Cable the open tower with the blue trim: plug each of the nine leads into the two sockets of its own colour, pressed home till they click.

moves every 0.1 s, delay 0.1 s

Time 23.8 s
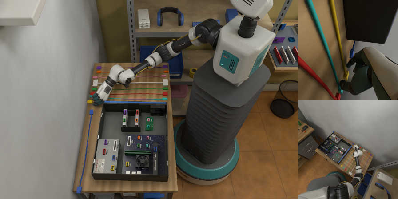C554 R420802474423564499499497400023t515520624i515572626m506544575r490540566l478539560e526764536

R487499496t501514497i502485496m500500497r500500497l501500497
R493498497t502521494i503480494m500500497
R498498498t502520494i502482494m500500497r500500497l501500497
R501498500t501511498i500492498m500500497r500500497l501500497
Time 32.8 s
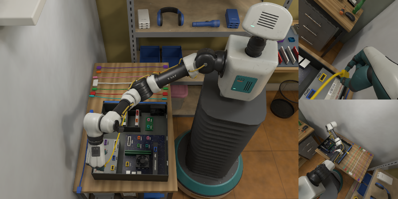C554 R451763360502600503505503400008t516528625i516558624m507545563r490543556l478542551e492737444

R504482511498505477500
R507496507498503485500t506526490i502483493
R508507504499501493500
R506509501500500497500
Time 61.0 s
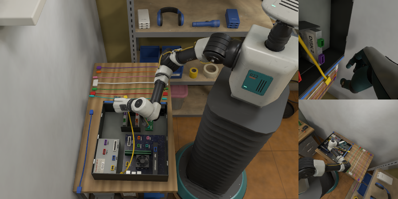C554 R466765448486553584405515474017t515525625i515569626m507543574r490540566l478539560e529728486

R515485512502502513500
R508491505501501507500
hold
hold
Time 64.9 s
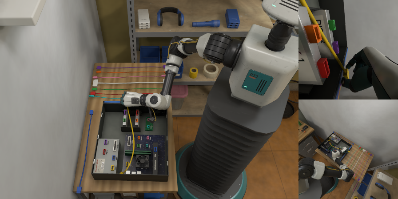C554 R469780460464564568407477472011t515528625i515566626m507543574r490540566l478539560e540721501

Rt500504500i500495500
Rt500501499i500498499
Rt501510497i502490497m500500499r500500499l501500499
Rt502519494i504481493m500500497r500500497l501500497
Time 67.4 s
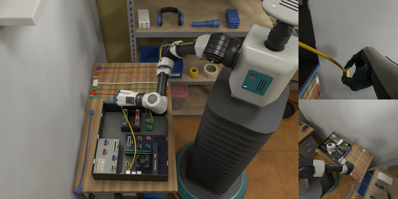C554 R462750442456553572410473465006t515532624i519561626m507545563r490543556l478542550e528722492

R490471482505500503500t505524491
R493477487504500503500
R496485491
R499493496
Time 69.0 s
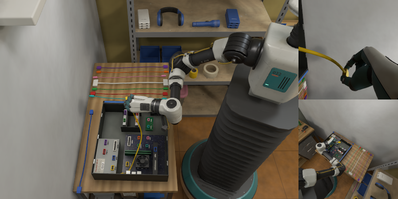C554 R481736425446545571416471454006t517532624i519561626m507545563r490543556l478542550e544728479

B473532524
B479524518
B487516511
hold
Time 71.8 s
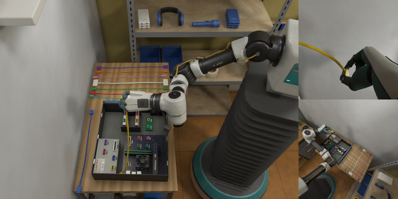C554 R476702402446556563416468456006t519532624i518561626m507545563r490543556l478542550e542717451

R483453500494500498500
R485456503494500498500
R488461505494500499500
R491469505495500499500
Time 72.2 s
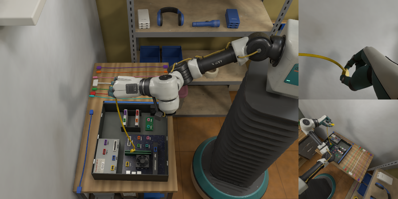C554 R468684402449563558414467460006t519532624i518561626m507545563r490543556l478542550e536708443

R495478504
R498488502499499500500
hold
hold
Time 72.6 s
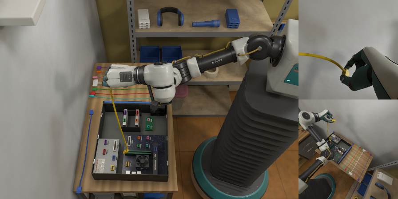C554 R465675404449567555414467461006t519532624i518561626m507545563r490543556l478542550e534703441

R502498500
Rt500523491
hold
hold
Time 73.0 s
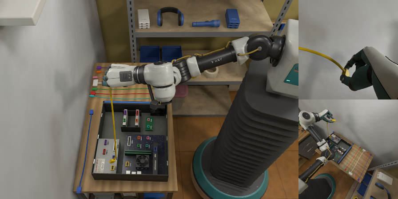C554 R465675404449566555414466461006t519532624i518561626m507545563r490543556l478542550e534702442

hold
hold
hold
hold
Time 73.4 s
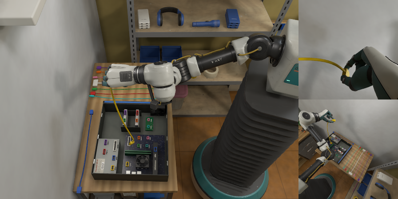C554 R465675404449566555414466461006t517532624i518561626m507545563r490543556l478542550e534702442

hold
hold
hold
hold
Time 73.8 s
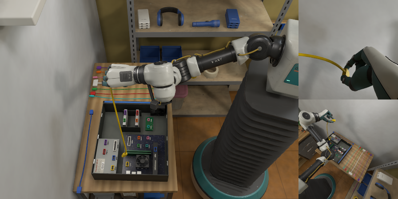C554 R465675404449566555414466461005t517532624i518561626m507545563r490543556l478542550e534702442

hold
hold
hold
hold
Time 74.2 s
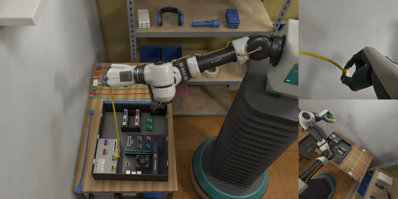C554 R465675404449566555414466461005t517532624i518561626m507545563r490543556l478542550e534702442

hold
Rt503523491
hold
hold
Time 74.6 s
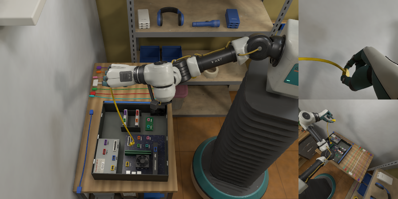C554 R465675404449566555414466461005t517532624i518561626m507545563r490543556l478542550e534702442

hold
hold
hold
hold
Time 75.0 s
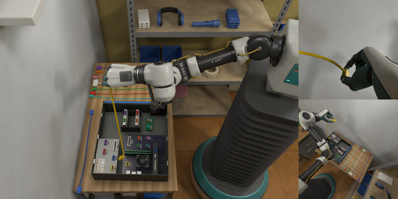C554 R465675404449566555414466461006t518532624i518561626m507545563r490543556l478542550e534703442

hold
hold
hold
hold
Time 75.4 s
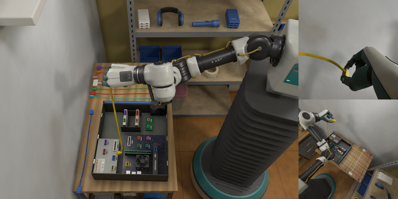C554 R465675404449566555414466461006t518532624i518561626m507545563r490543556l478542550e534702442

hold
hold
hold
hold
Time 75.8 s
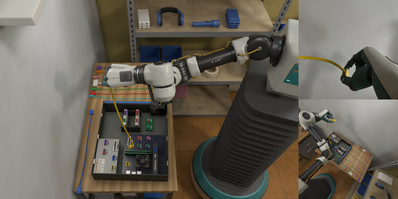C554 R465675404449566555414466461006t518532624i518561626m507545563r490543556l478542550e534702442

hold
hold
hold
hold
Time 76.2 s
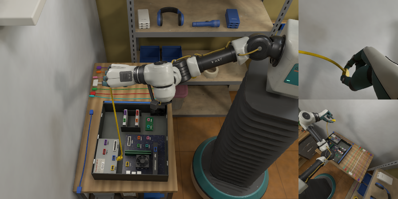C554 R465675404449566555414466461006t518532624i518561626m507545563r490543556l478542550e534702442

hold
hold
hold
hold
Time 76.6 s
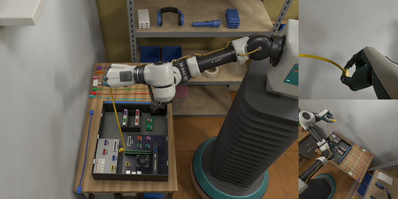C554 R465675404449566555414466461006t518532624i518561626m507545563r490543556l478542550e534702442

hold
R506497496501500502500
R512496492502499504500
R520494488504498507500
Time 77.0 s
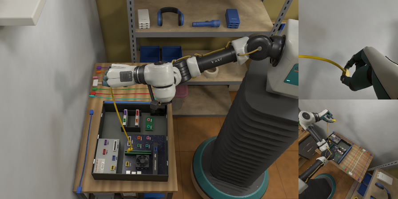C554 R465675404448566555415466461006t518532624i518561626m507545563r490543556l478542550e534703441

R525493487505498509500
R532492487506499510500
R538490489506500511500
R543489492505501512500
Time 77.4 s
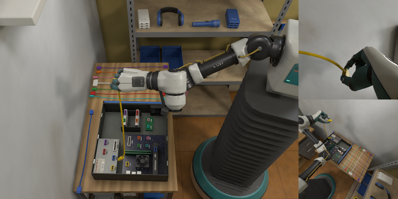C554 R474673399440556557420459456006t518532624i518561626m507545563r490543556l478542550e539711434

R545489496505502511500
R546489501504504510500t503523491i501476490
R546490505503505509500
R546491509502506508500
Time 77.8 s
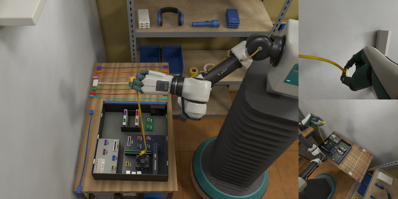C554 R492669397434541562426450455006t518532624i520561626m507545563r490543556l478542550e548721425

R545493512502507507500t504523491i498475488
R544494515501509505500
R543495517501509504500
R542496518500510503500t503524491i504479492
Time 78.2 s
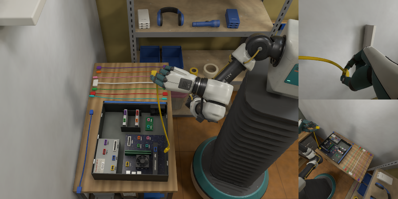C554 R510666402436533569428443460006t519532624i516560625m507545563r490543556l478542550e559728417

R541498519500510502500
R541500521499511501500
R541501522499511500500t499524491i502478491
R540503523499511499500
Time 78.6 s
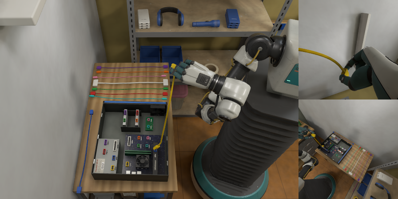C554 R527665410445532577425441470006t521532624i518561625m507545563r490543556l478542550e570733410

R537506521500510497500
R525518515501507497500
R512531507501502496500
R502540503501499496500
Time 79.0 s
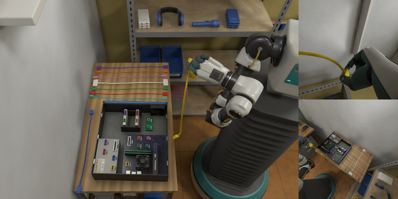C554 R541669419456533583420443480006t520532624i517561625m507545563r490543556l478542550e580737408

R497541502501497496500
R497537502501497496500
R498531503501497497500t499523491
R500523503500498497500
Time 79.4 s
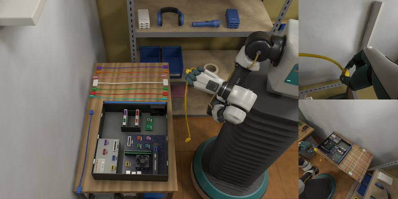C554 R540686420455534583418448477006t520532624i517561625m507545563r490543556l478542550e585746425

R501516503500498498500
R501508501
hold
hold
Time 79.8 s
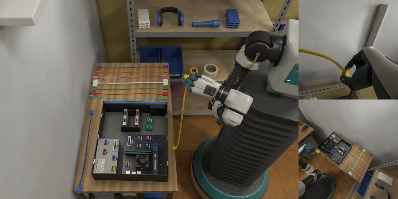C554 R540694421454535582417450474006t519532624i517561625m507545563r490543556l478542550e588749434

hold
hold
hold
R502498500
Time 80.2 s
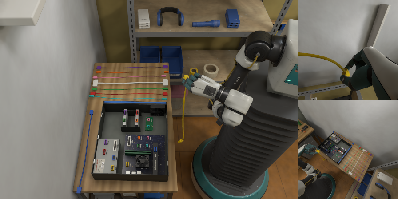C554 R540694421454535582417450474006t518532624i517561625m507545563r490543556l478542550e588749434

Rt499523491i503477490
hold
R502499500
hold
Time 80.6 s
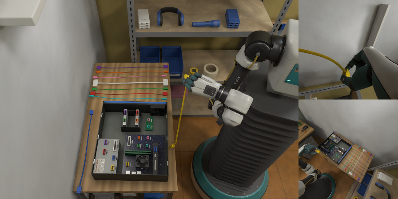C554 R540694421454535582417450474006t517532624i515561625m507545563r490543556l478542550e588749434

hold
hold
R495500495501498498500
R488502489502495496500
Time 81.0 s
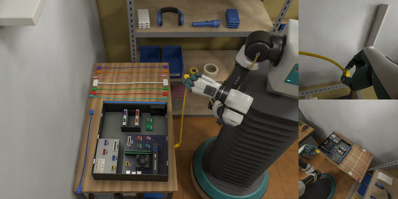C554 R540694422454535582417450474006t517532624i516561625m507545563r490543556l478542550e588749434

R480505482503491494500
R474508477504488493500
R469511474505486491500
R466514471506485489500
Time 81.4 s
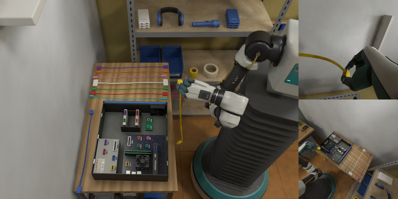C554 R532697415448535578417458463006t516532624i516561625m507545563r490543556l478542550e583748434

R466516470507485488500
R466518470507485487500
R468521472506485486500
R468523472506485484500
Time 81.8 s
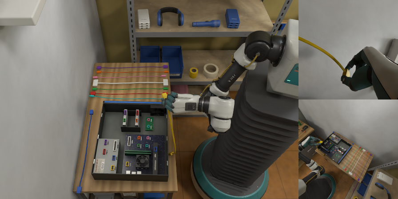C554 R517704403439537570421477444006t516532624i516561625m507545563r490543556l478542550e574745436

R469526474507485483500
R470527476507485481500
R472529479506486480500
R474530481506487479500
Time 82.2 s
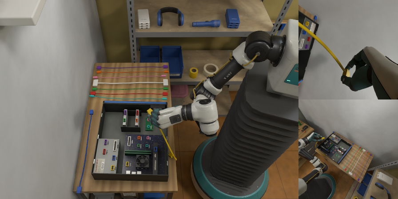C554 R504715392436546562431501427006t516532624i516561625m507545563r490543556l478542550e564739439

R477531485505488478500
R480529490505489477500
R484527494504490476500
R487525498503492476500t500523491
